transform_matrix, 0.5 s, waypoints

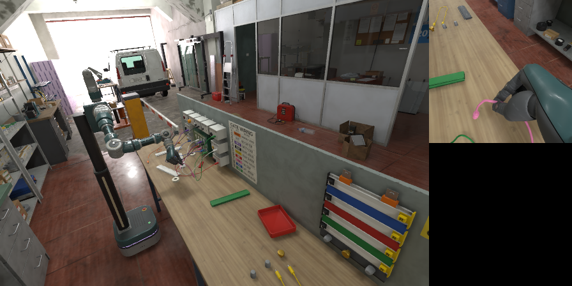R 416 -640 1064, 46 -35 -81, -68 -73 -7, 0, tips 14 42 125, 17 51 126, 7 45 63, -10 43 56, -22 42 51. Base. Camera 87 -1814 1763, 40 80 -44, 86 -49 -11
matrix: 0.565 -0.682 0.463 0.416 -0.587 -0.727 -0.355 -0.640 0.579 -0.072 -0.812 1.064; gripper: 0.000; thumb: 0.014 0.042 0.125; index: 0.017 0.051 0.126; middle: 0.007 0.045 0.063; ring: -0.010 0.043 0.056; little: -0.022 0.042 0.051
base: 0.000 0.000 0.000

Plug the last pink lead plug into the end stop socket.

matrix: 0.621 -0.625 0.473 0.388 -0.527 -0.780 -0.338 -0.649 0.580 -0.039 -0.814 0.986; thumb: 0.017 0.057 0.119; index: 0.020 0.038 0.120; middle: 0.007 0.045 0.062; ring: -0.011 0.044 0.055
